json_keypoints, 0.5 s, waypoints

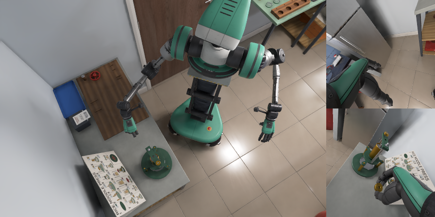R 522 -345 214, 0 0 -100, 81 59 0, 20, tips 15 29 124, 24 64 125, 7 64 125, -10 43 56, -22 42 51. L 226 441 121, -1 -1 -100, -98 -18 1, 96, tips 15 12 123, 21 -101 126, 4 -106 126, -13 -107 122, -28 -104 102. Base. Camera 837 48 1609, -35 -18 -92, -35 94 -5
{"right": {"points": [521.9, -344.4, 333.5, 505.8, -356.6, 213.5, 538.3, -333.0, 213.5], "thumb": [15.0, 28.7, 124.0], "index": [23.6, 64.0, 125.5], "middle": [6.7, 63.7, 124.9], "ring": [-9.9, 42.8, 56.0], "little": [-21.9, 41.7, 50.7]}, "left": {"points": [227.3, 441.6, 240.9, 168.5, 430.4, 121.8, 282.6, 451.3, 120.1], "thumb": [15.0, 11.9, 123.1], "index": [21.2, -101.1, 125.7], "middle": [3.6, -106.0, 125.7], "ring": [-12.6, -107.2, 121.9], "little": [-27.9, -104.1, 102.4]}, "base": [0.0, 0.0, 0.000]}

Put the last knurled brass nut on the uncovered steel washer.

{"right": {"points": [587.2, -246.7, 427.0, 577.5, -255.2, 307.0, 596.8, -239.5, 307.0], "thumb": [16.9, 42.7, 120.0], "index": [22.1, 55.5, 122.6], "middle": [6.5, 58.2, 122.8], "ring": [-10.0, 43.1, 56.0], "little": [-21.2, 40.9, 51.4]}, "left": {"points": [227.2, 441.9, 240.8, 168.5, 430.7, 121.6, 282.6, 451.6, 119.9], "thumb": [15.0, 12.0, 123.5], "index": [21.3, -104.9, 124.7], "middle": [3.7, -106.2, 125.7], "little": [-27.8, -104.4, 102.5]}, "base": [-0.1, 0.0, 0.000]}
